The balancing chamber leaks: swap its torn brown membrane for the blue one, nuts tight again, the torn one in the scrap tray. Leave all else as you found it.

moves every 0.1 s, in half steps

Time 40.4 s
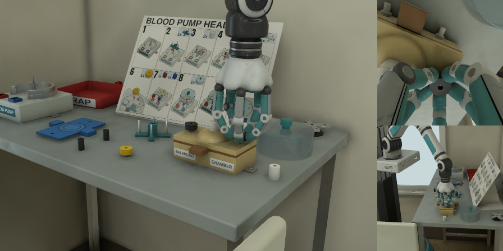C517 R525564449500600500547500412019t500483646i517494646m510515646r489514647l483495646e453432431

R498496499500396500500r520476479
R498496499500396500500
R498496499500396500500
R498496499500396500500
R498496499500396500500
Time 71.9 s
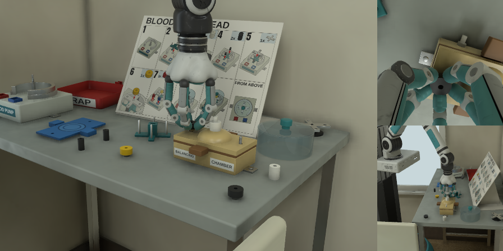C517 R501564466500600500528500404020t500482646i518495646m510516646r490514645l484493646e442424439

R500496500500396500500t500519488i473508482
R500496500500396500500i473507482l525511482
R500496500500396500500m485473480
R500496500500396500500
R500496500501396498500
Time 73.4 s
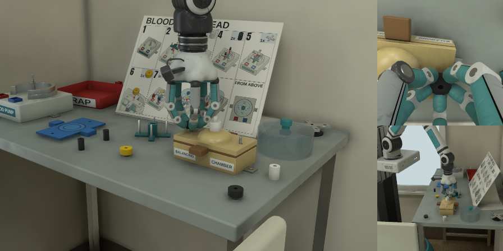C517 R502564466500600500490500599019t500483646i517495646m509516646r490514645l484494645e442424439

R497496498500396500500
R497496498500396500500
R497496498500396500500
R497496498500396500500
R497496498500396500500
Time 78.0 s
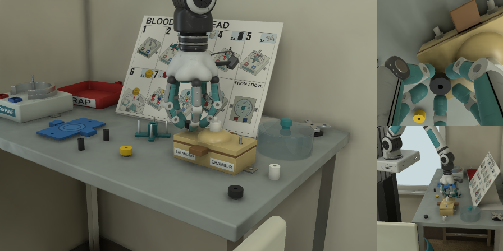C517 R501564466499600500454500411031t500477646i522493647m514519646r486519646l477493646e442424439

Rt500504500i495501500
R498498499t500504500i495502500m498497500r502497500l504501500
Rt500504500i495502500m498497500r502497500l504502500
Rt500504500i500500499m498497500r502497500l504502500
Rt500499500i500500499m501500500r501498500l501500500
R498498499500480500500t500507496i487504493m494491494r506491494l511503494
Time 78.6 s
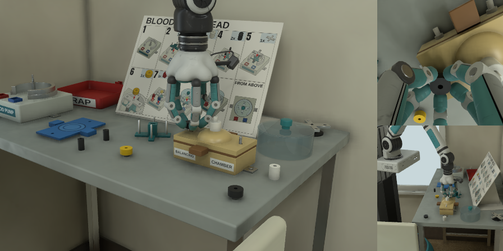C517 R501564467500600500454500411023t500481647i519494647m512517647r489516647l481494647e442423439

R498498499500440500500t500514492i478507488m488483488r511484489l519506488
R499498497501408498500t500515492i477507487m487483488r512484488l520507487
R499498497501398498500t500515492i477506486m487483488r513484488l520508487
R498498499500396500500t500517490i474506483m486480485r515481484l524509484
R498496499500396500500t500519488i471507481m485478482r517479482l526510481
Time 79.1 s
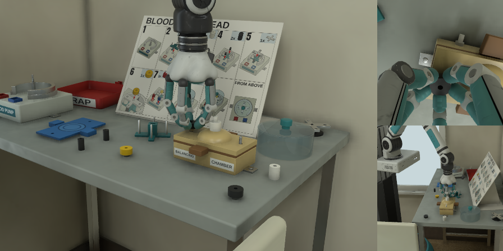C517 R501564467500600501522501402020t500483646i517496646m510515646r489514646l483494646e442424439

R499496497500396500500i471507480m484477482
R499496497498396499500r517479482l526511481
R498496499498396499500i471506480m484478482
R498496499500396500500
R499496497500396500500
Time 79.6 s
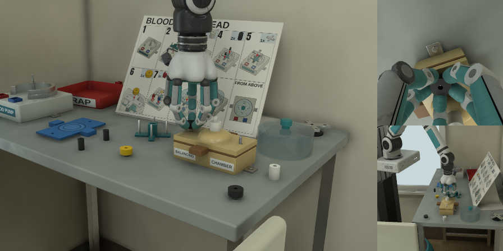C517 R501564466500600500596500474019t500483645i517496646m511515645r489514646l483494646e442423439

R499496497500396500500
R498496499500396500500
R500496500500396500500
R500496500500394500500
R498496499500394500500i471505480r518479481l526511481
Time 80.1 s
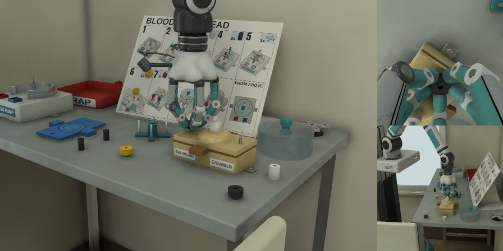C517 R501564466500600500575500566019t500483645i517496646m511515645r489514646l483494646e442424439

R498496499498396499500
R498496499498396499500
R498496499500396500500
R498496499500396500500
R498496499500396500500
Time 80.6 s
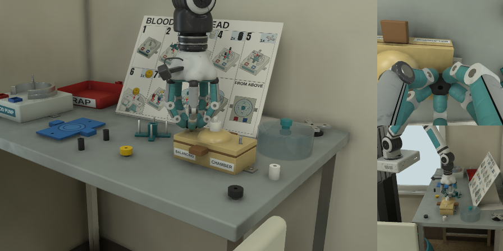C517 R501564466500600500486500599019t500483645i517495646m511515645r490514645l483494646e442423439

R498496499500396500500
R498496499500396500500
R498496499500396500500
R498496499500396500500
R498496499501396498500
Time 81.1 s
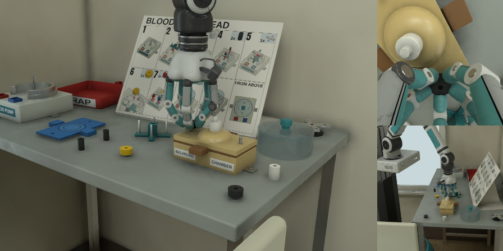C517 R502564466500600500409500542019t500483645i517495646m511514645r490514645l483494646e442424439

R498496499501396498500
R497496498500406500500i471505481m482479482
R497498498500444500500
R498500499500482500500
Rt500515491i475504485m484483486r515482486l522510486
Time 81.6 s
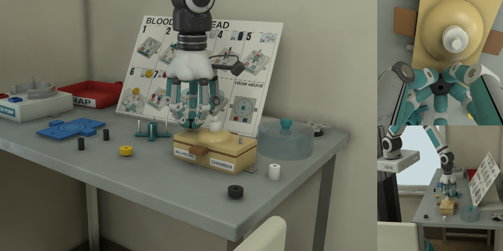C517 R501564467500600500402500479019t500483645i517495646m512514645r490515645l483495646e441423439

Rt500513493i477503487m485485488r513484488l519509488
R498494499i478503488m486486489r512485489l518508489
R498478496
R494462494500506500500i478503487
R479464484500522500500
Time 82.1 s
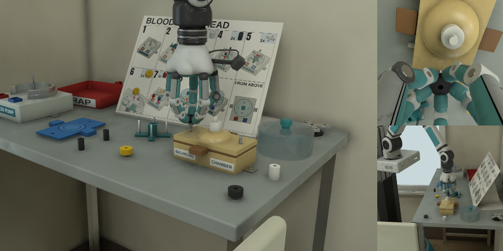C517 R501560466500600500402500481020t500483646i517494647m512514646r490515645l483495646e439421437

R463474473500542500500
R447484461500568500500
R435492450500586500500t500514492i476504486m484485488r513484488l520507488
R429498444500596500500t500516490i474505483m483483485r514482485l522508485
R427504443502598501500t501518489i471506481m481481483r516480483l525509483
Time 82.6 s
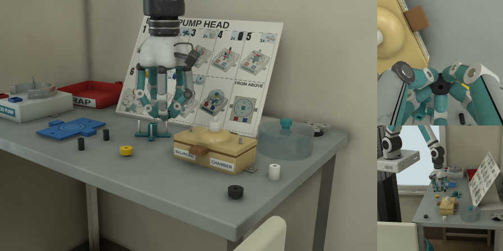C517 R488556457501600500407501537020t500483646i517494647m512515646r490515645l483494646e428413431

R435518450502592501500t501519488i470507479m481480481r516479482l526510481
R444532458500586500500
R458548470499580502500i471506480l526510482
R473556480499572502500
R486554488500552500500
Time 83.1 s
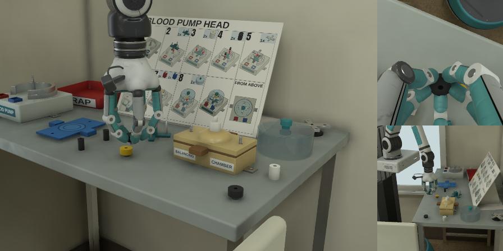C517 R472566446500600500471500596019t500483646i517495646m511514645r490515645l483494646e429413429

R493542493500528500500
R496522495500512500500t501516491i474505484m483483486r514482486l522509486
R499506497t501513493i478504487m485487489r512485489l518507489
Rt501513493
Rt501513493
